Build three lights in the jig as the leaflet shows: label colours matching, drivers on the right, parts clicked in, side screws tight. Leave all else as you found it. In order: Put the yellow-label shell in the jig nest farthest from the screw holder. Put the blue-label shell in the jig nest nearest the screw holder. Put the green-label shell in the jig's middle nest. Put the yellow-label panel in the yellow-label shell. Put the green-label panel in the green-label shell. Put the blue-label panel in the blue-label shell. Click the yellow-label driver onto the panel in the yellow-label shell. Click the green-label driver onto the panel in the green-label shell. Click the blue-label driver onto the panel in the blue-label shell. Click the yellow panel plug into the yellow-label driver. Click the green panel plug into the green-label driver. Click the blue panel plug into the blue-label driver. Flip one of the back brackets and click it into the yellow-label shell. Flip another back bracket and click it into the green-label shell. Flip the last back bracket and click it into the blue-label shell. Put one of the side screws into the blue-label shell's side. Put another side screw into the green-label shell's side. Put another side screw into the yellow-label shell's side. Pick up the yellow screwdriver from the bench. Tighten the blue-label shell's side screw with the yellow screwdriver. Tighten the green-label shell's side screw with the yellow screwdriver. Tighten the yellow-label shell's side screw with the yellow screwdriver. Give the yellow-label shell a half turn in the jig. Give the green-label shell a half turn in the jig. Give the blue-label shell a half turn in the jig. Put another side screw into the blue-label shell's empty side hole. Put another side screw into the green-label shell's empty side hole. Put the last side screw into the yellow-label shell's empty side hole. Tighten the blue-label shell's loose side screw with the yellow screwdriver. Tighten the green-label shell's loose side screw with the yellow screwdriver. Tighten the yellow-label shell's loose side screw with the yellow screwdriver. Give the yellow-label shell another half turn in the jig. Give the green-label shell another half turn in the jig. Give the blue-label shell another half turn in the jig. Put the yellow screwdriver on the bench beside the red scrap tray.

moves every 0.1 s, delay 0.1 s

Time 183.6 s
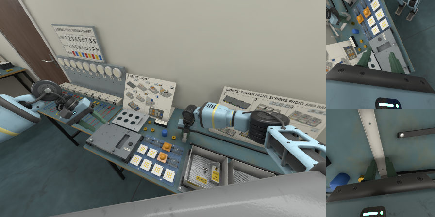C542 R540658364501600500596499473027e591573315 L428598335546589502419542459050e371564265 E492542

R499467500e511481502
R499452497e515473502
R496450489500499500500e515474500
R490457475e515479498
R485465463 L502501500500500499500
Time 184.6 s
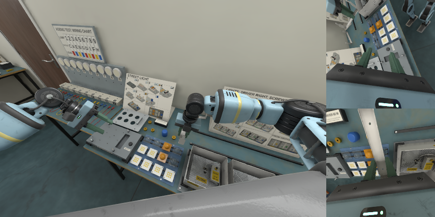C542 R527622339484599498595515472027e605559312 L440598333568573502435562456050e372569263 E492542

R473479482495503531500e526509481 L543498492498498470500
R474480487495503532500e524514479 L542498492498498470500
R474480487494503533500e521518479 L542498491498498470500
R475477488495503533500 L543496492498497471500
R476478488495503532500 L545498493497498473500
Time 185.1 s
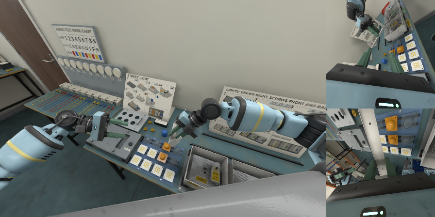C542 R512610329433574492571560463027e618564302 L463597328596527503478585452050e376586258 E492542

R477477489495504532500 L549498495498499480500e528532501
R478478489495504532500 L549499498499499487500e528523507
R479477490496504532500 L542499500500499494500
R480478490496503531500 L531501500
R484482492496503526500 L516500500
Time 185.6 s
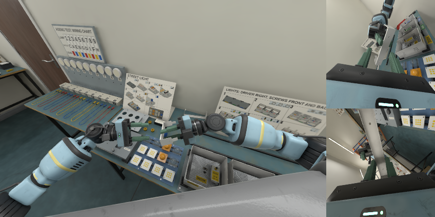C542 R500598322403524492525585454027e621579292 L488597327600500505503587450050e390601259 E492542

R489486494497503520500 L505500500500500500500
R494492497498502512500
hold
hold
hold
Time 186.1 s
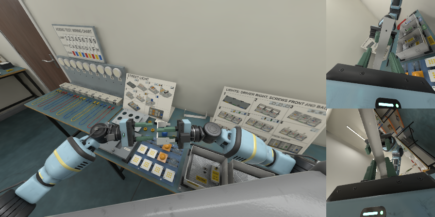C542 R495593320400499495502587450027e617595284 L490597327600500505503587450050e392602261 E492542

hold
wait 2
L508500500500500500490
L515501500
L517501500
L515500501
